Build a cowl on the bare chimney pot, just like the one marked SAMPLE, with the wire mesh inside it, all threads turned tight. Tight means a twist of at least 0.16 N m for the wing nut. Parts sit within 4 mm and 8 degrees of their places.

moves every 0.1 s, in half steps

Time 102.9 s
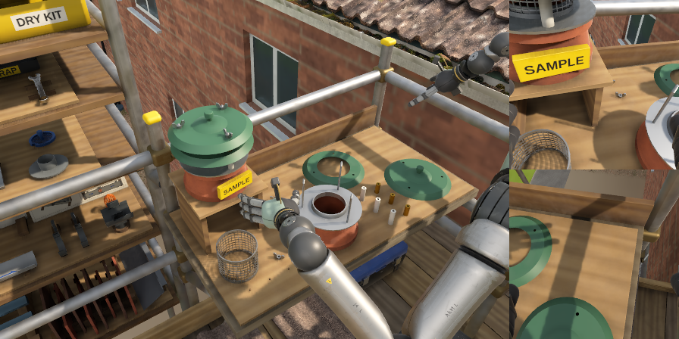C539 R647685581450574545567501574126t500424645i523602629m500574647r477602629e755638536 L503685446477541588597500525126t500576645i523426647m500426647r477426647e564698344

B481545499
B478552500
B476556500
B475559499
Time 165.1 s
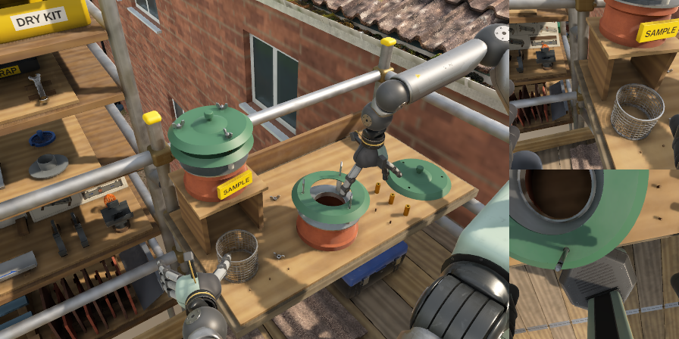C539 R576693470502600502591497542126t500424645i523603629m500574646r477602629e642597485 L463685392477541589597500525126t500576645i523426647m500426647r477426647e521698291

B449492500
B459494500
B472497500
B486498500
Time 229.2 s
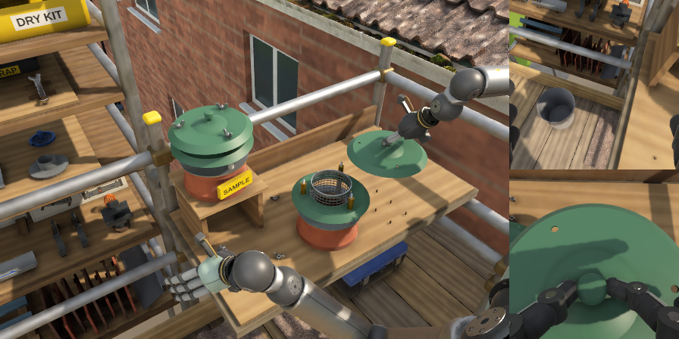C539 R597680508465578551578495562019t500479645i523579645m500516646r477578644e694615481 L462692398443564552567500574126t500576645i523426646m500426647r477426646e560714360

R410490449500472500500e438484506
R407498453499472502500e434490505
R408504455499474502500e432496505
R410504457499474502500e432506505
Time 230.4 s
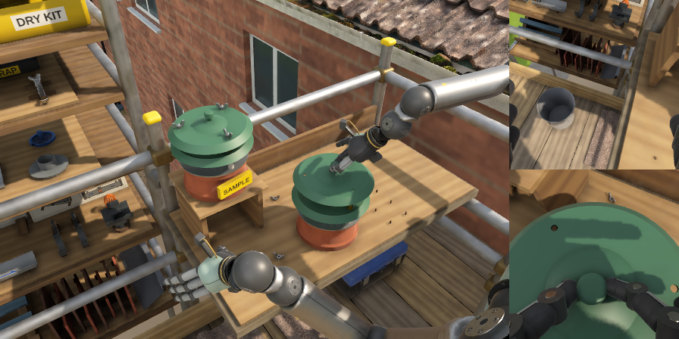C539 R555687488447579532547495588019t500479645i523579645m500516646r477578644e664616483 L462692398443564552567500574126t500576645i523426646m500426647r477426646e560715360

hold
hold
hold
hold
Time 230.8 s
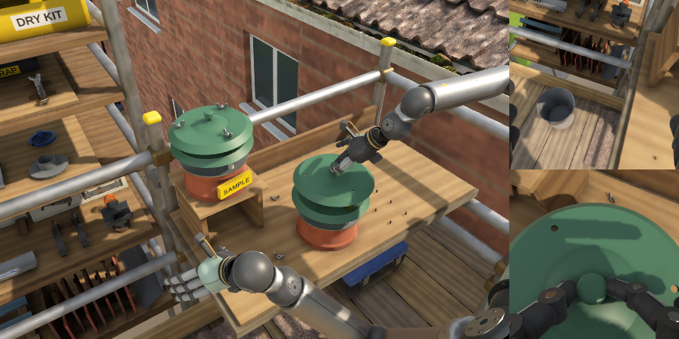C539 R555687488447578532547495588019t500479645i523579645m500516646r477578644e664617483 L462692398443564552567500574126t500576645i523426646m500426647r477426646e560715360

R502496501
R504498501
hold
hold
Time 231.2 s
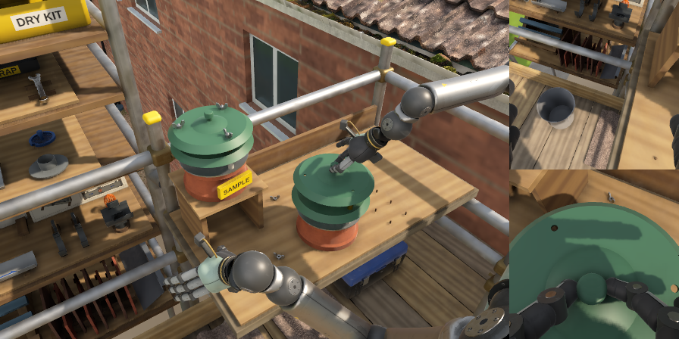C539 R555687489447578532547495588019t500479645i523579645m500516646r477578644e664617483 L462692398443564552568500574126t500576645i523426646m500426647r477426646e560715360

hold
R501498496
R499502498500498500500
R499506498501496498500
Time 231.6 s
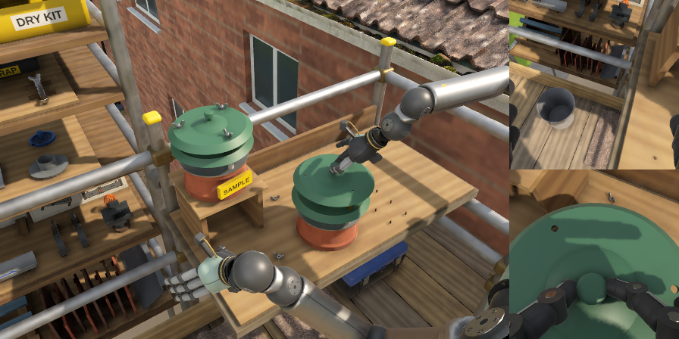C539 R555688489447578532547495588019t500479645i523579645m500516646r477578644e664617483 L462692398443564552568500574126t500576645i523426646m500426647r477426646e560715360

R499508498
R499508498498498499500
R499506498498498499500
R501506498500498500500t500515494i500499500m500480492r500500501
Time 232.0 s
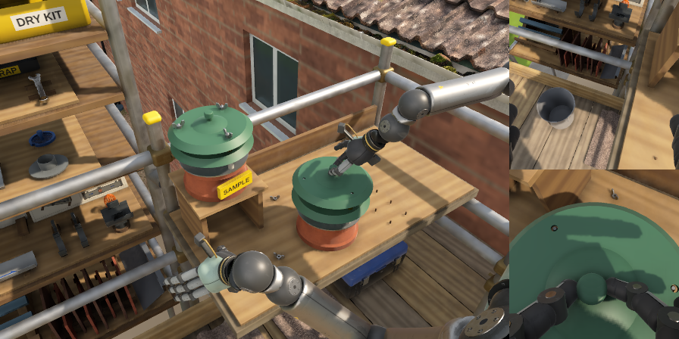C539 R554690489447579530545495589019t500479645i523579645m500516646r477578644e664618483 L462692398444564552567500574126t500576645i523426646m500426647r477426646e560715360

R501508498
R501508498
R501504496
R503500497
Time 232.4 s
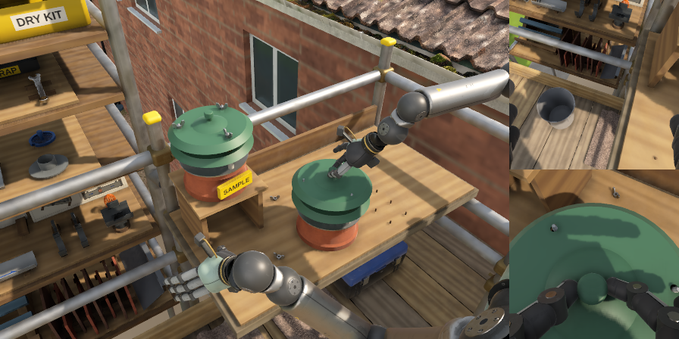C539 R554693489447579530544495590019t500479644i523578645m500516646r477578645e663619484 L462692398443564552567500574126t500576645i523426646m500426647r477426646e560715360

hold
hold
hold
R501504498
R501510498
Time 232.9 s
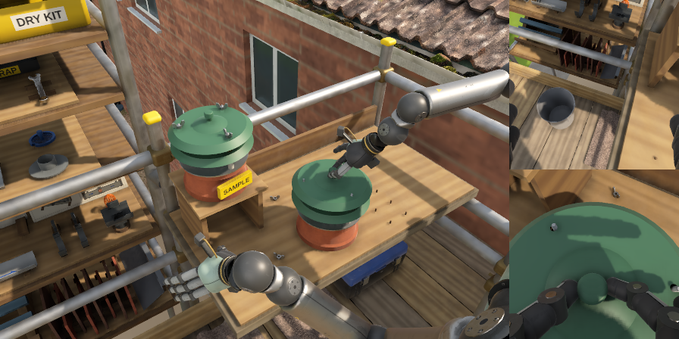C539 R554693489447579530544495590019t500479644i523578645m500516646r477578645e663620484 L462692398443564552567500574126t500576645i523426646m500426647r477426646e560715360

R503508497
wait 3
R501500498t500511496m500484494
Rt500504499m500494498
Rt500499500m500501500
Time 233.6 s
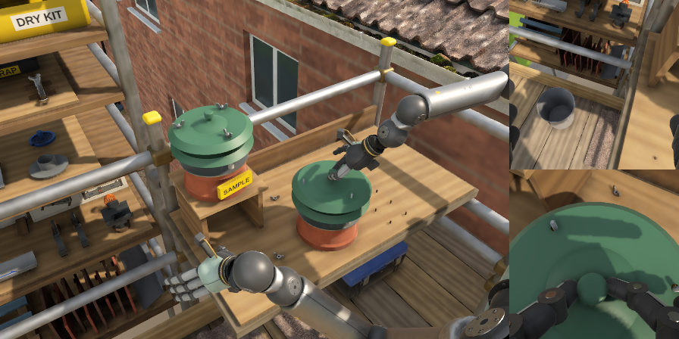C539 R554694489447579530544495590019t500479644i523578645m500516646r477578645e663620484 L462692398443564552567500574126t500576645i523426646m500426647r477426646e560715360

hold
Rt500499500
Rt500499500m500501500
Rt500497500m500502500
Rt500493500i500508496m500509500r500508496
Rt500493500i500514492m500508500r500514492
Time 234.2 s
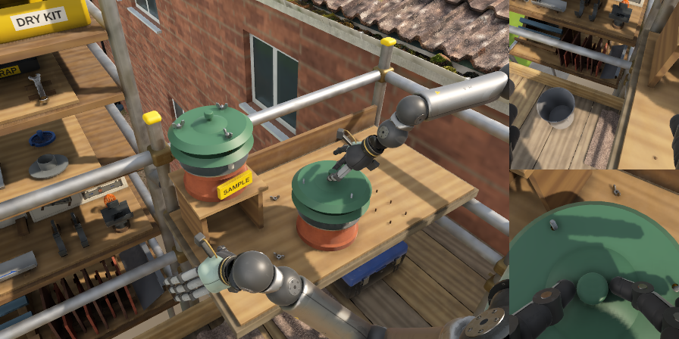C539 R554695489447579530544495590031t500473645i523582643m500523647r477582644e663621484 L462692398444564552568500574126t500576645i523426646m500426647r477426646e560715360

Rt500496500i500514492m500506500r500514492
Rt500499500i500513491m500502500r500513491
Rt500501500i500511492r500512491
Ri500509494r500510492
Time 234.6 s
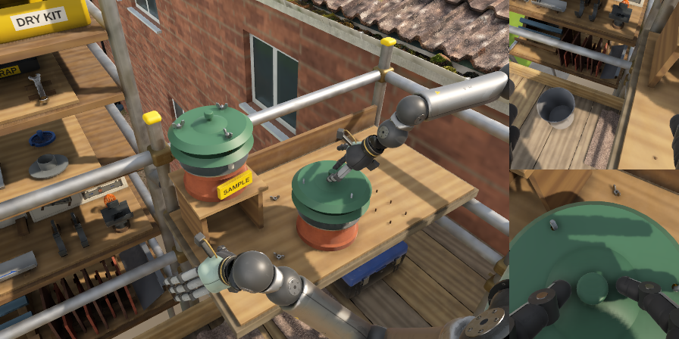C539 R554695489447579530544495590037t500471645i523598633m500527647r477598633e663621484 L462692398443564552567500574126t500576645i523426646m500426647r477426646e560715360

Ri500506496
Ri500503497
R502494499 L503496495
R504472493500498500500i500501499 L515480481
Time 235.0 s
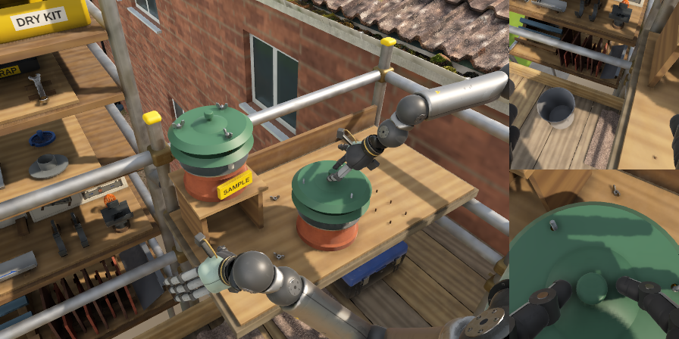C539 R554694489447579530544495590037t500472645i523599632m500527647r477602630e663620484 L462691397444564552568500574126t500576645i523426646m500426647r477426646e560715360

R497452487500494500500i500502498 L530462466e493498496
R462460488501488498500 L541448455e488496497
R422480492499480496500i500504496 L544442450e482494497
R396494495499476496500i500504496 L537452456e480492497
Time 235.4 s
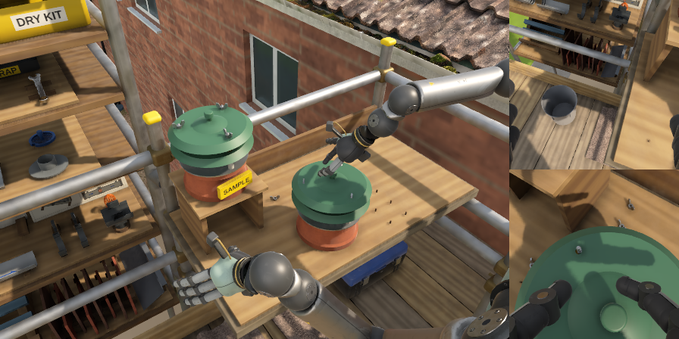C539 R543687487446581524534495594037t500472645i523599632m500527647r477602629e657617482 L471680388443564552567500574126t500576645i523426646m500426647r477426646e558714359

R393494498501478498500 L527466468e484492498
R414494498501482498500 L515482481
R439494496500486500500 L508492492
R468494498
